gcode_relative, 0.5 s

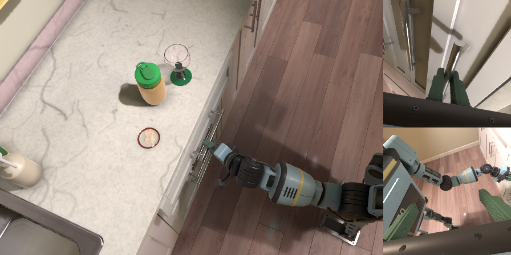R 406 -57 492, -35 79 -50, 94 31 -16, 110. L 662 346 39, 87 -19 -46, 48 10 87, 12. Camera 397 670 1055, 31 -31 -90, -82 -57 -9

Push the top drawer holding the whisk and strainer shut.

T2 G91 G1 X16.4 Y2.9 Z1.1 A-0.2 B-0.1 C-1.1 S0.0
